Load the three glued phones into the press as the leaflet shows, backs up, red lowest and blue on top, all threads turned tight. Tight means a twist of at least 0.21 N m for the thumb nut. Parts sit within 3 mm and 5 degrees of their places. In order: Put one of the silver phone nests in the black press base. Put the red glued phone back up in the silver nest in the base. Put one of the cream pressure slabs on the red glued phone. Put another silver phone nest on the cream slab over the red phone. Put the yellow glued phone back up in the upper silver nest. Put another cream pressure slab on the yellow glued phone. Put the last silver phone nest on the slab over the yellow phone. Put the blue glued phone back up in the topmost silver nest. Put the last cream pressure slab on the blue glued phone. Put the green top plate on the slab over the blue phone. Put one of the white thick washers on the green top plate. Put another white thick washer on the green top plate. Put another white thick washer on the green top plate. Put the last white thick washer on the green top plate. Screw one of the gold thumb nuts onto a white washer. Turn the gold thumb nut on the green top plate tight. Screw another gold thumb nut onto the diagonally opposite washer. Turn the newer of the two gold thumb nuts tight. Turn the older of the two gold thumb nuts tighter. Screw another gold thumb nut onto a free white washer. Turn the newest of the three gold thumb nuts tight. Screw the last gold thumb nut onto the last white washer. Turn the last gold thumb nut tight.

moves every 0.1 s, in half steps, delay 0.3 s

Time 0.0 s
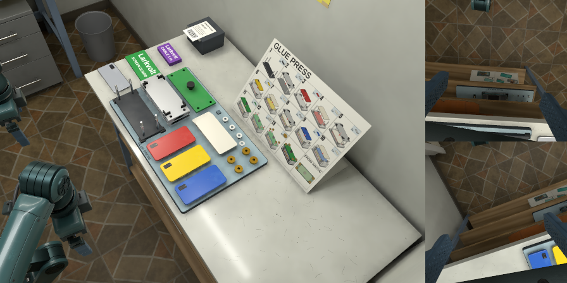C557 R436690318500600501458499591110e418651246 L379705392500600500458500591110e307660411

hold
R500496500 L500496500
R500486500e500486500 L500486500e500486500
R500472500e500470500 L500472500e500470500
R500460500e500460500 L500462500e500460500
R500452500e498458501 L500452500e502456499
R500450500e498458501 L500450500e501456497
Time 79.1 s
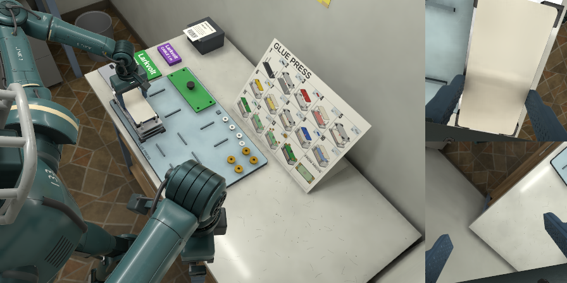C557 R499655298501600501493499600110e457616237 L441744448499600500417499445073e374656442

hold
L500502500500500500510
L500502500500500500509
hold
hold
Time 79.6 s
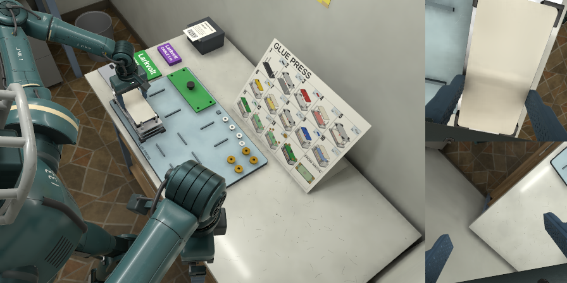C557 R499655298501600501493499600110e457616237 L441744448500600500417499445073e375656442

L500492500
L500482500
L512476507500500500493e498508501
L530480516
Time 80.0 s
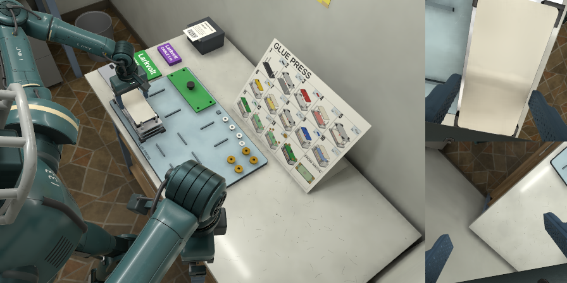C557 R499655298501600501493499600110e457616237 L441745448500600499417499445082e375656442

L555488528500500500493
L577498539
L593504548500500500493
L599506554
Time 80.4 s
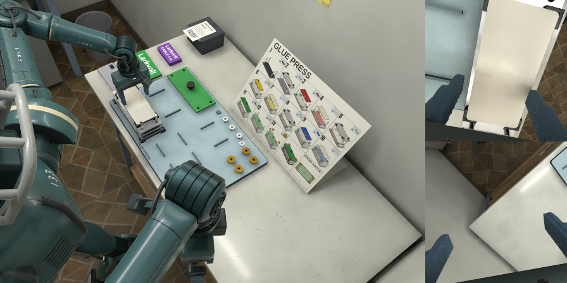C557 R499655298501600501493499600110e457616237 L444740450500600500417499445075e375657443

L602504554502500499493
L604504553
L597504550502500499493
L585504544
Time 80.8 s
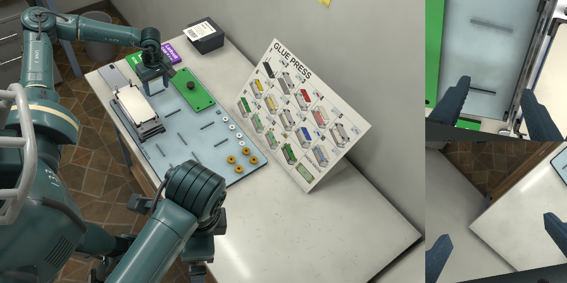C557 R499655298501600501493499600110e457616237 L463740460499600499417499445061e391668450

L567502535502500499493
L543502524e552516491
L522500514
L509498506
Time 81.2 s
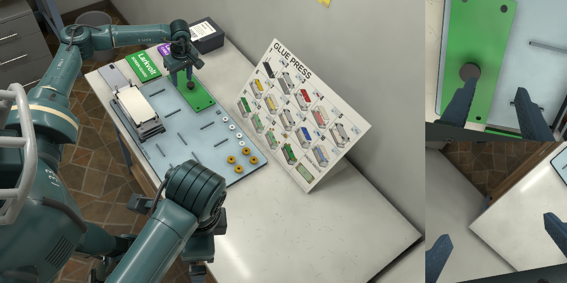C557 R499655298501600501493499600110e457616237 L486741472499600500417499445042e416685450

hold
hold
hold
hold
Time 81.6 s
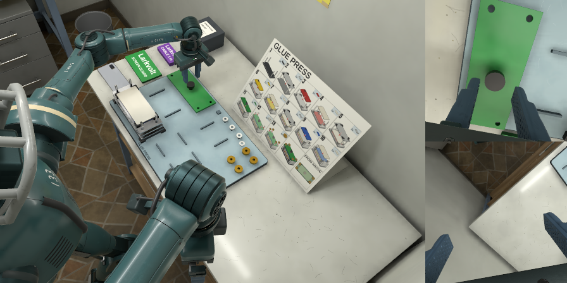C557 R499655298501600501493499600110e457616237 L491741475500600500417500445039e420685449

hold
L498508504
L494518506
L494530506
L496540505
L499538503
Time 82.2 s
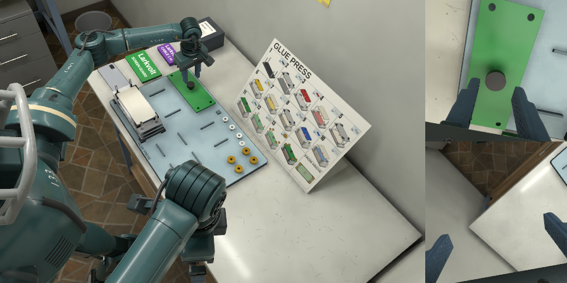C557 R499655298501600501493499600110e457616237 L490743475500600501417500445039e420685449

L500528500
L502520499
L502514499
hold
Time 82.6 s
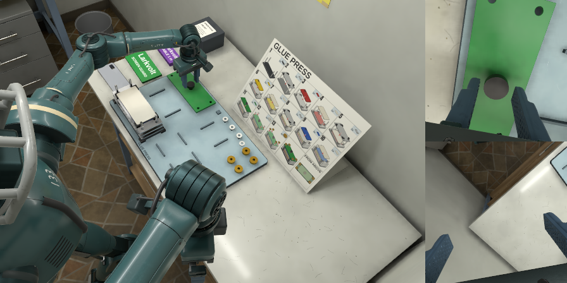C557 R499655298501600501493499600110e457616237 L490750476500600501417500445039e420687449

hold
L500500500500500500493
hold
L500500500500500500493
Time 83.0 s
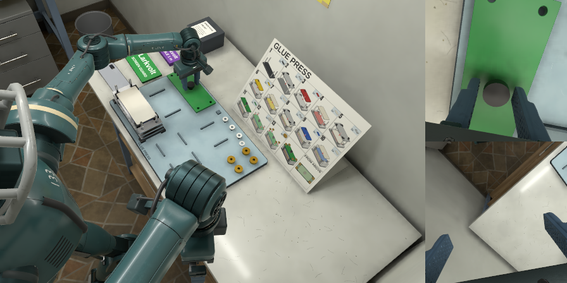C557 R499655298501600501493499600110e457616237 L490753476500600501417500445039e420688449

L500500500500500500493
L500500500500500500493
hold
L500498500
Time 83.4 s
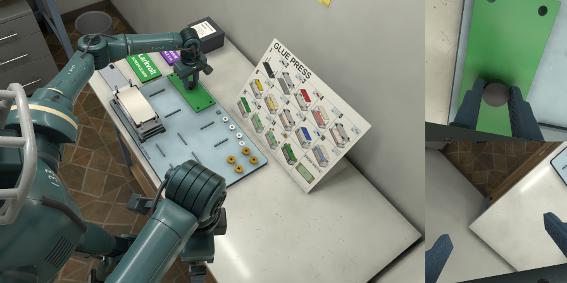C557 R499655298501600501493499600110e457616237 L490753476500600501417500445030e420688449

L500488500
L497476499
L488454493
L477436484
L452438468
L430452453
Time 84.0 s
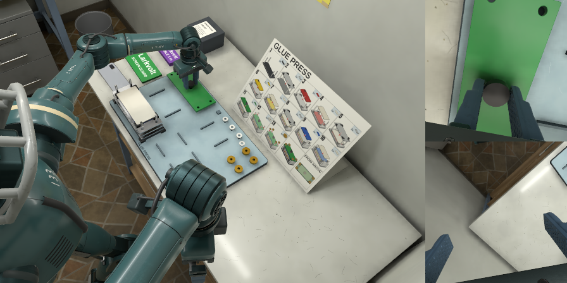C557 R499655298501600501493499600110e457616237 L489751476500600501417500445029e420687449

L418460447
L415460442
L414460440
L412460441
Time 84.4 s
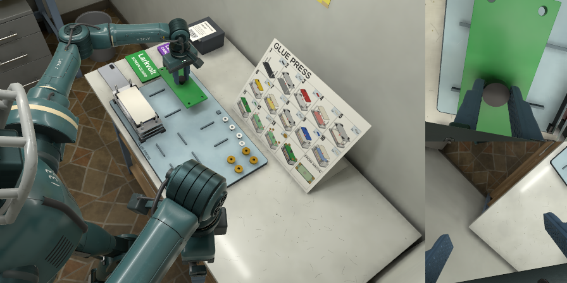C557 R499655298500600501493499600110e457616237 L477738468500600501417501445029e401675451

L413460443e416452472
L418466447
L431482455
L447498464
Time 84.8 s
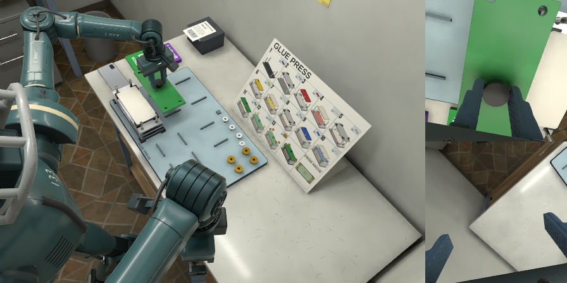C557 R499655298500600501493499600110e457616237 L461731456500600500417500445029e387665448

L468510478
L487516492
L497512499
hold
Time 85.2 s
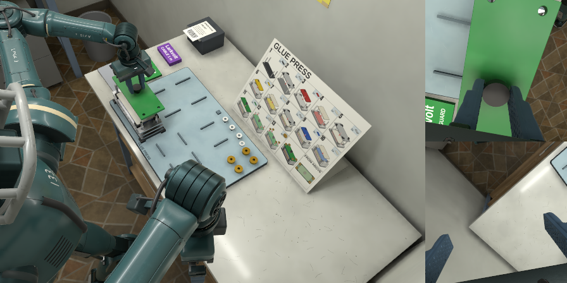C557 R499655298501600501493499600110e457616237 L446727446500600500417500445029e372657441

hold
hold
hold
L500504500
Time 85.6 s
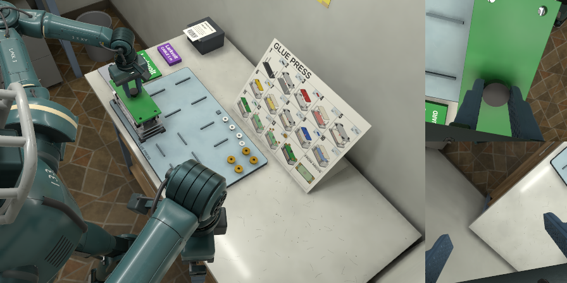C557 R499655298501600501493499600110e457616237 L444730445500600500417500445029e371656441

L500512500
L500514500
L500514500
L500520500
L500524500
